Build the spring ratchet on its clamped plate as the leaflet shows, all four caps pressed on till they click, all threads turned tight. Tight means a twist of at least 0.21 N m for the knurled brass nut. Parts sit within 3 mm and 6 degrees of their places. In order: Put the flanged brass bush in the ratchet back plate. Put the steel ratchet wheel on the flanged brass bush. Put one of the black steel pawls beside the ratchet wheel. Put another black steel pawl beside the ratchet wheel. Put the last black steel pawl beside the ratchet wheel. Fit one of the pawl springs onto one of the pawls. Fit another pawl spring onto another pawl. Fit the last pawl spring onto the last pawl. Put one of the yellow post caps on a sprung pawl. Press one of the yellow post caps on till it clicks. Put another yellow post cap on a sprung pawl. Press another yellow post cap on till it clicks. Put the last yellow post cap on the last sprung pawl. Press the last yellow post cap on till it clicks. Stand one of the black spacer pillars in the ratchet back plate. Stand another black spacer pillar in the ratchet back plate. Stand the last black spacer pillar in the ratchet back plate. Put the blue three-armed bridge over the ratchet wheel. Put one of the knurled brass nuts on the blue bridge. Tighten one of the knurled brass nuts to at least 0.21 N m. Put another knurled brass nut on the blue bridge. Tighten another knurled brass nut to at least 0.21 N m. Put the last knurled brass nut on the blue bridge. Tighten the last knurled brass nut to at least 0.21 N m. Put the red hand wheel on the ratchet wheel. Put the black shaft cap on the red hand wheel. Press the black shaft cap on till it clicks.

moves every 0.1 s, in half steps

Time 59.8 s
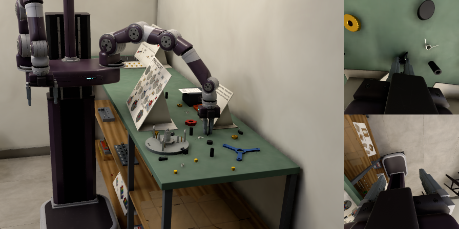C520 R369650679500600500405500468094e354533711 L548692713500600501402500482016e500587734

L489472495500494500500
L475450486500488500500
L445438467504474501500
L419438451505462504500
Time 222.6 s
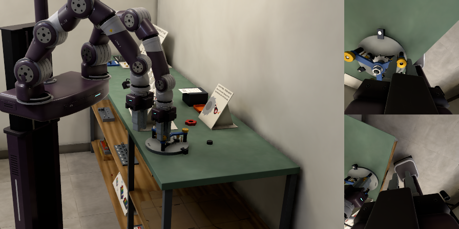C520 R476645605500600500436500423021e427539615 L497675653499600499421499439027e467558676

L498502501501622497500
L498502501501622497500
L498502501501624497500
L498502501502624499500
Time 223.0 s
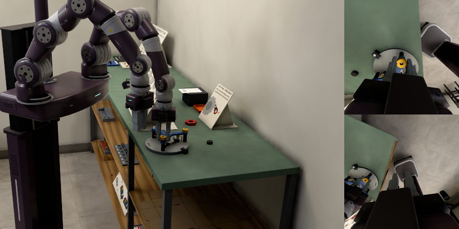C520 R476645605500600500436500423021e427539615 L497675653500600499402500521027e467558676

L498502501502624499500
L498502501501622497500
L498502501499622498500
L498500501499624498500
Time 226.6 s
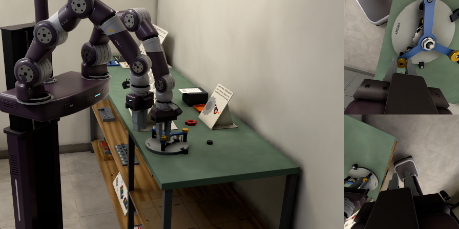C520 R476645605500600500436500423021e427539615 L496676654500600500585500553026e466558676

L500498500500458500500
hold
hold
L500498500500502500490
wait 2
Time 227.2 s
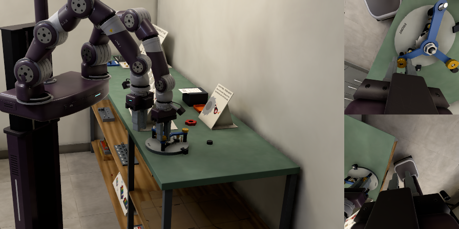C520 R476645605500600500436500423021e427539615 L496676654500600500578500563025e467559676

L500498500500526500500
L500498500500554500500
L500498500501584497500
L500498500501604497500
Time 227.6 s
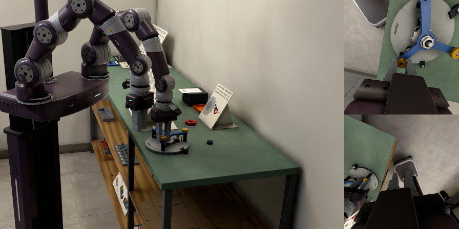C520 R476645605500600500436500423021e427539615 L497676654500600500591501543025e467558676

L500498500502614499500
L500498500502614499500
L500498500501614497500
L500498500501614497500
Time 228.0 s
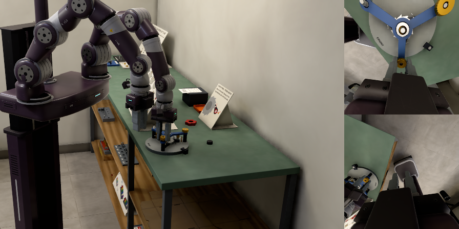C520 R476645605500600500436500423021e427539615 L497676654500600500589500455025e467559676

L498498501501616497500
L498498501501616497500
L498498501499616498500
L498498501500614500500
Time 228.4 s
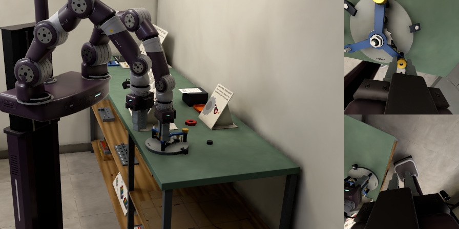C520 R476645605500600500436500423021e427539615 L497676654500600500537500407025e467558676

L498498501502614499500
L498498501501614497500
L498498501501616497500
L498498501502614499500
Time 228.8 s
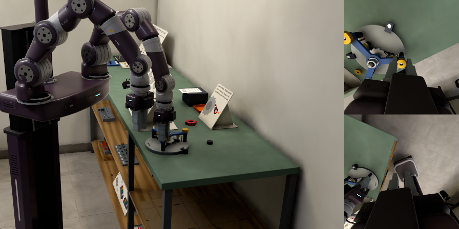C520 R476645605500600500436500423021e427539615 L497676653500600500448500415025e467558675

L498498501502614499500
L498498501502616499500
L499498503501616497500
L499498503501614497500
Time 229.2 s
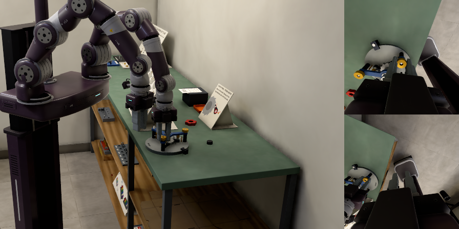C520 R476645605500600500436500423021e427539615 L497676653499600499402499480025e467558676

L499498503501614497500
L499498503501616497500
L499498503501616497500
L499498503501614497500
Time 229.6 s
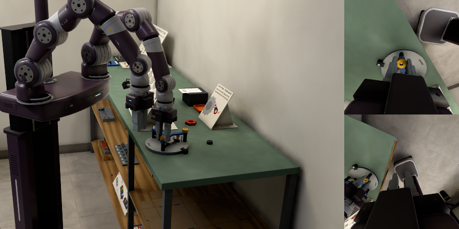C520 R476645605500600500436500423021e427539615 L496676653499600499419499558025e467559675

L501498502501614497500
L501498502500614496500
L501498502500616496500
L501498502501612497500
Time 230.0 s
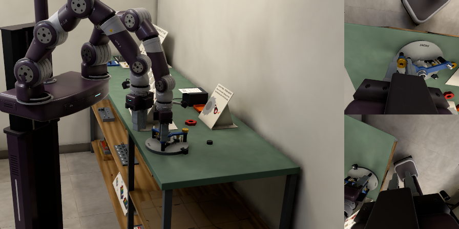C520 R476645605500600500436500423021e427539615 L496676653499600500487500599025e467559675

L501498502499594498500
L501498502499568498510
L500498500499516498509
L500498500499462498500
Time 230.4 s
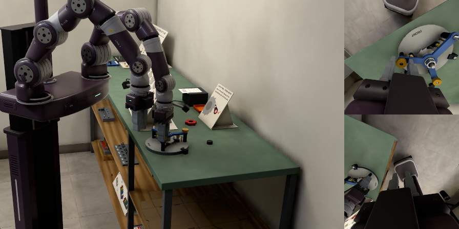C520 R476645605500600500436500423021e427539615 L497676653500600500532500595035e467558675

L498498501500416500500
L498498501500390500500
L498498501500378500500
L498498501500376500500
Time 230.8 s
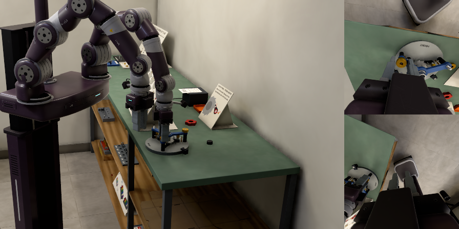C520 R476645605500600500436500423021e427539615 L497676654500600500474500596034e467558675

L498498501498376501500
L498498501498376501500
L498498501500376500500
L498498501500376500500
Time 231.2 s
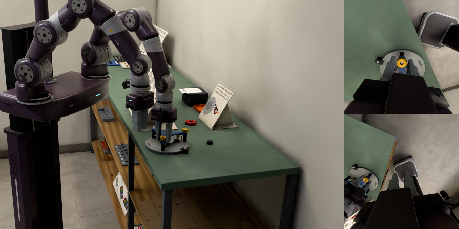C520 R476645605500600500436500423021e427539615 L497676654500600500405500530034e467558675

L498498501498376501500
L498498501498376501500
L498498501498374501500
Re504502498 L497498499498374501500e496506502
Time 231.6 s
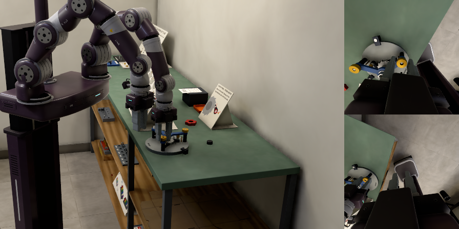C520 R476645605500600500436500423021e427539615 L497676654500600500417500445034e467558675

L498498501498376501500
L498500501500378500500
L498500501501376502500
L497498499498376501500
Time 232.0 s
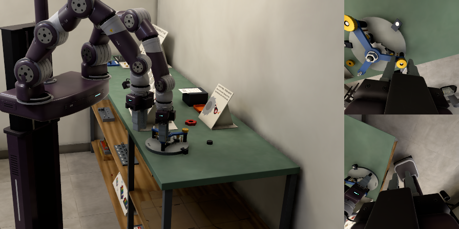C520 R476645605500600500436500423021e427539615 L497676654500600500491500400034e467559675

L498498501498376501500
L498498501498376501500
L498498501498376501500
L498498501500376500500
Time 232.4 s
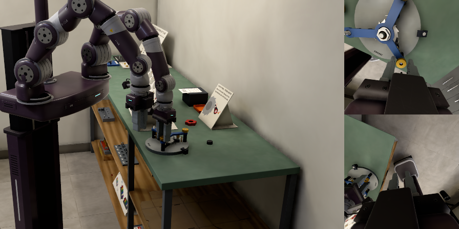C520 R476645605500600500436500423021e427539615 L497676653500600500563500422034e467559676

L498498501500374500500
L498498501498376501500
L498498501498376501500
L498498501500380500485
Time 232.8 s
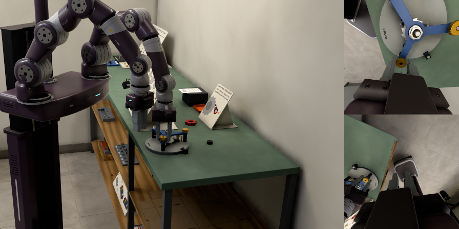C520 R476645605500600500436500423021e427539615 L497676654500600500600500500034e467559676

L498498501500400500500
L498498501499426498500
L500498500499460498500
L500498500500486500500
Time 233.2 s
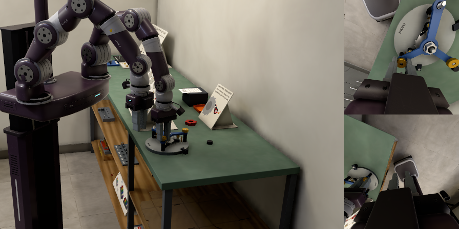C520 R476645605500600500436500423021e427539615 L496676654500600500579500562026e467558676

hold
L500498500499500498490
hold
hold
L500498500500526500500
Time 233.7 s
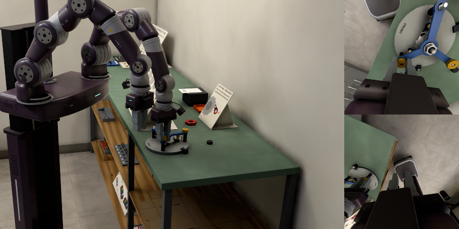C520 R476645605500600500436500423021e427539615 L496676654500600500579500562025e467559676

L500498500500554500500
L500498500501584497500
L500498500501604497500
L500498500501614497500
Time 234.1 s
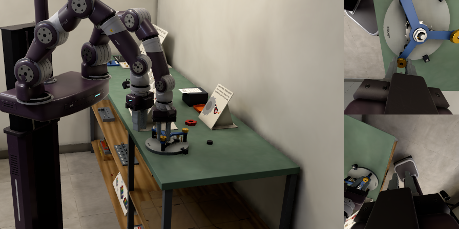C520 R476645605500600500436500423021e427539615 L497676654500600500599500514025e467559675

L500498500501614497500
L500498500501614497500
L500498500501614497500
L500498500501614497500
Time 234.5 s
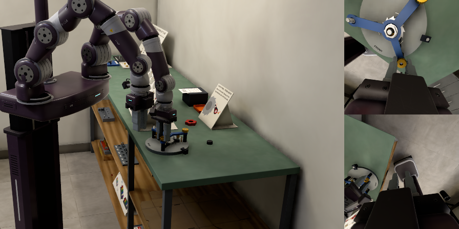C520 R476645605500600500436500423021e427539615 L497676654500600500578500437025e467558675

L500498500502616499500
L500498500502616499500
L498498501501614497500
L498498501502614499500
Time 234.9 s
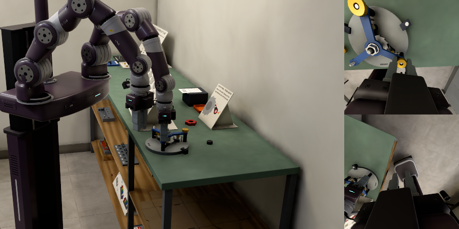C520 R476645605500600500436500423021e427539615 L497676653500600500497500400025e467558675

L498498501502614499500
L498498501502614499500
L498498501502616499500
L499498503501616497500
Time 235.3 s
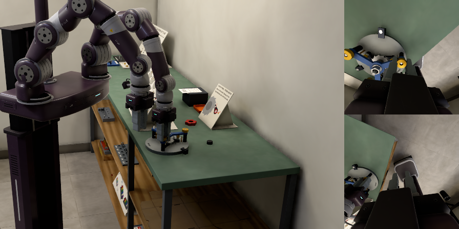C520 R476645605500600500436500423021e427539615 L497676653499600499424499435025e467558675

L499498503501614497500
L499498503501614497500
L499498503503616496500
L499498503503614496500
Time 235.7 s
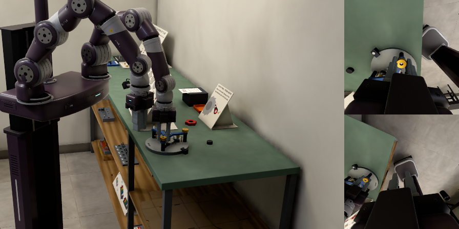C520 R476645605500600500436500423021e427539615 L497676653500600500401500511025e467558675

L501500502501614497500
L501500502501614497500
L501500502501616497500
L501500502501616497500
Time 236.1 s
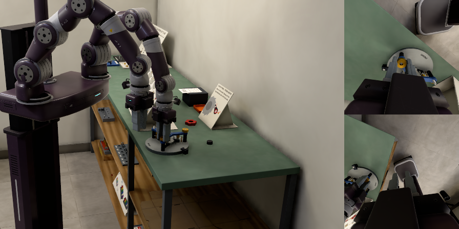C520 R476645605500600500436500423021e427539615 L496676653499600500432500573025e467559675

L501500502501614497500
L501500502501614497500
L501500502501612497500
L501500502501596497500
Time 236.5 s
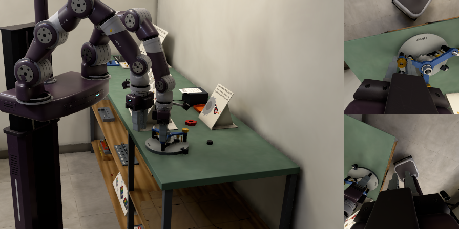C520 R476645605500600500436500423021e427539615 L496676654499600500515500599025e467559675

L501498502501568497510
L501498502499514498509
Re501500502 L501498502499462498500e495504503
L498500501500418500500
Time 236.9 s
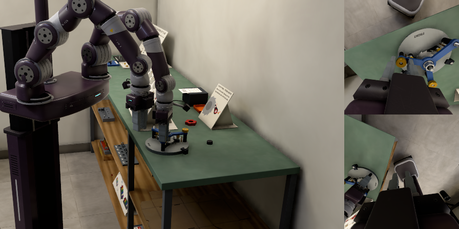C520 R476645605500600500436500423021e427539615 L497676654500600500515500599034e467559676

L497498499500390500500
L498498501500378500500
L498498501500376500500
L498498501498376501500
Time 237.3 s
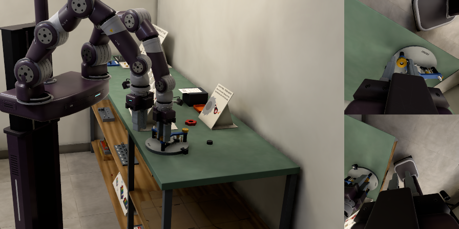C520 R476645605500600500436500423021e427539615 L497676654500600500435500576034e467559675

L498498501498376501500
L498498501500376500500
L498500501500376500500
L498500501498376501500
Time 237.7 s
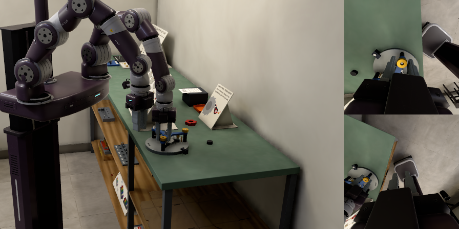C520 R476645605500600500436500423021e427539615 L497676654500600500400500497034e467559675

L498498501498376501500
L498498501498374501500
L497498499500374500500
L498498501498376501500
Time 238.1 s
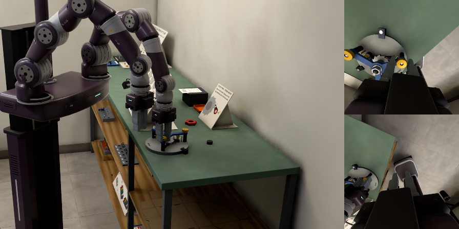C520 R476645605500600500436500423021e427539615 L497676653500600500440500420034e467559675

L498498501498376501500
L498498501498376501500
L498498501500376500500
L498498501500376500500
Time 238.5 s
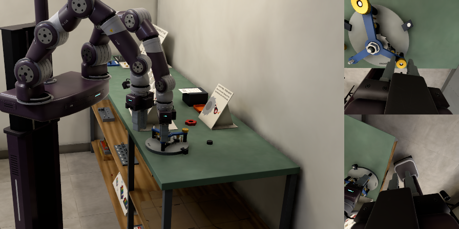C520 R476645605500600500436500423021e427539615 L497676654500600500524500403034e467559675

L498500501498376501500
L497498499498376501500
L498498501498376501500
L498498501499376498500
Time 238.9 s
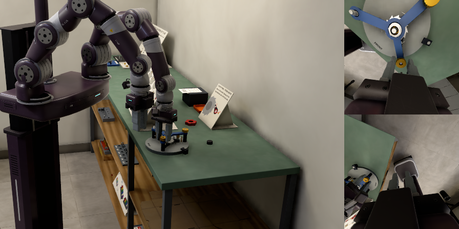C520 R476645605500600500436500423021e427539615 L497676654500600500590500457034e467559675

L498498501499376498500
L497498499498376501500
L498498501498380501485
L498498501500400500500
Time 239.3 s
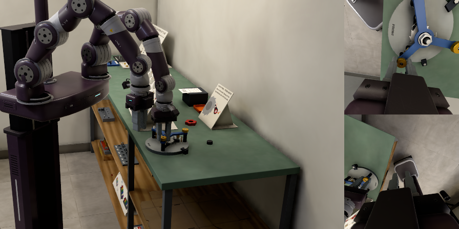C520 R476645605500600500436500423021e427539615 L497676654500600500591500541026e467559675

L500498500499426498500
L500498500499460498500
L500498500500486500500
L500498500500498500490
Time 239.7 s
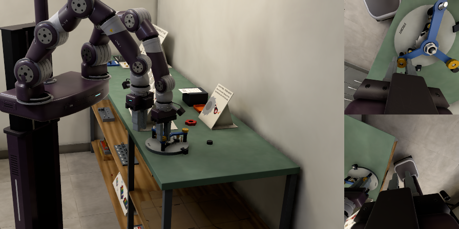C520 R476645605500600500436500423021e427539615 L497676654500600500578500562026e467559675

hold
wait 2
L500498500499526498500
L502498499499554498500
L502498499499584498500
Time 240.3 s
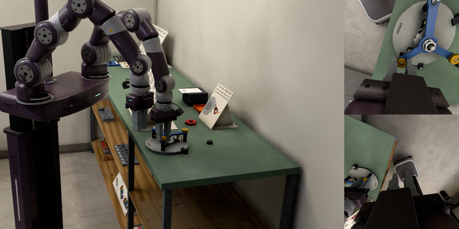C520 R476645605500600500436500423021e427539615 L497676654500600500588500548025e467559675

L502498499501602497500
L502498499501612497500
L500498500501616497500
L500498500501618497500
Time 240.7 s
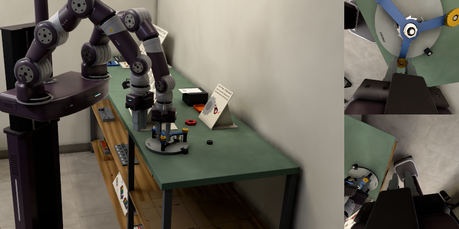C520 R476645605500600500436500423021e427539615 L497676654500600500597500474025e467559675

L500498500501616497500
L500498500501614497500
L500498500501614497500
L500498500501614497500
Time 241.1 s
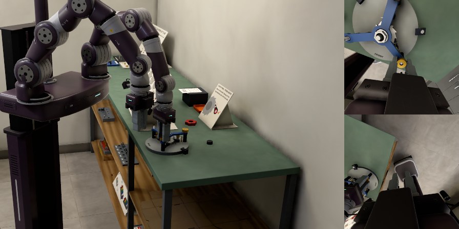C520 R476645605500600500436500423021e427539615 L497676654500600500546500411025e467559675

L500498500501616497500
L500498500501616497500
L500498500502614499500
L500498500502614499500
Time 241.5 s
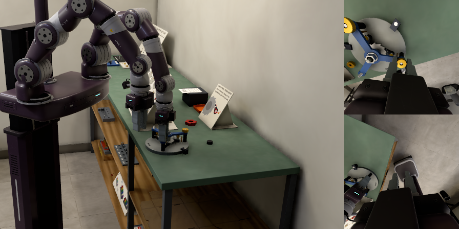C520 R476645605500600500436500423021e427539615 L497676653500600500467500406025e467559675

L501498502502614499500
L501498502501614497500
L501498502501614497500
L501498502501616497500
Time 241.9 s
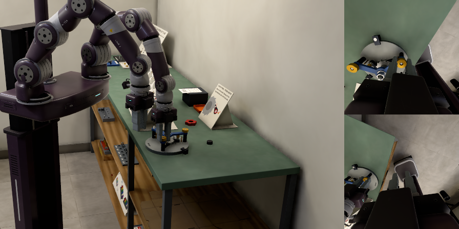C520 R476645605500600500436500423021e427539615 L497676653499600499408499460025e467559675

L501498502501616497500
L501498502503614496500
Re503500501 L501498502503614496500e493504504
L501498502501616497500
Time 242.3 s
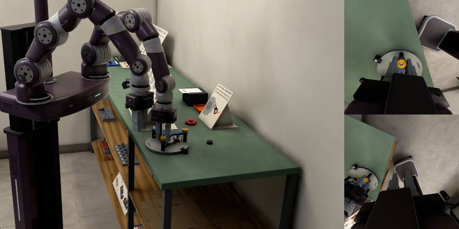C520 R476645605500600500436500423021e427539615 L497676653499600500405499530025e467559675

L501498502501616497500
L501498502501614497500
L501498502501614497500
L501498502499614498500
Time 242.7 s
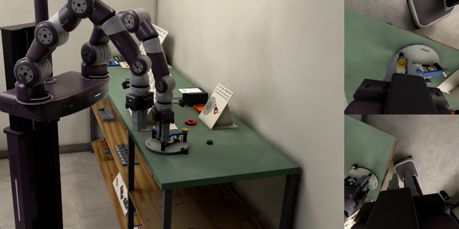C520 R476645605500600500436500423021e427539615 L496676653499600500467500594025e467559675

L503498501499612498500
L503498501499594498500
L503498501499568498510
L503498501499516498509
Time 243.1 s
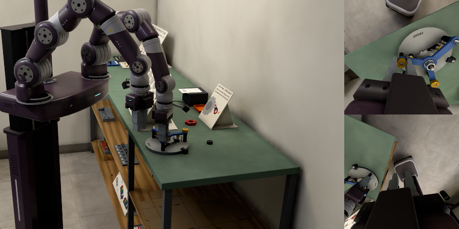C520 R476645605500600500436500423021e427539615 L496676654499600500532500595027e467559675

L501498502499464498500
L496498502499418498500
L496498502499392498500
L496498502498380501500
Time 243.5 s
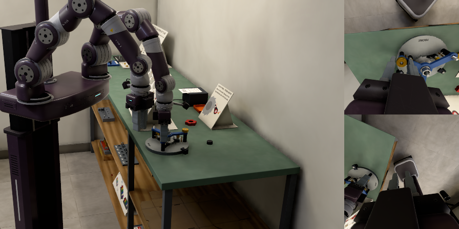C520 R476645605500600500436500423021e427539615 L497676654501600500485500599034e467559676

L498500501498378501500
L498500501498378501500
L498498501498378501500
L498498501498378501500
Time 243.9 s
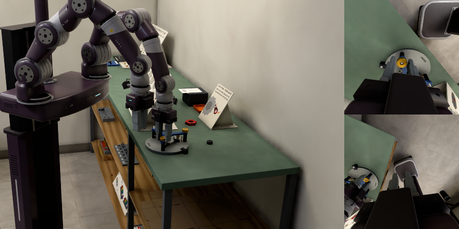C520 R476645605500600500436500423021e427539615 L497676654501600499421501561034e467559676

L497498499498378501500
L497498499499378503500
L498498501499378503500
L498498501500378500500
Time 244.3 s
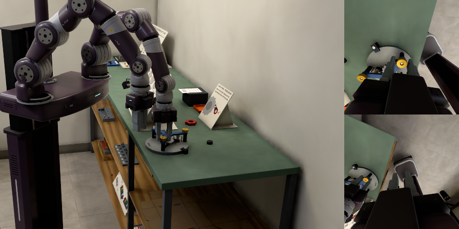C520 R476645605500600500436500423021e427539615 L497676653500600499402500479034e467559676

L498498501500378500500
L498498501498378501500
L498498501498378501500
L498498501498378501500
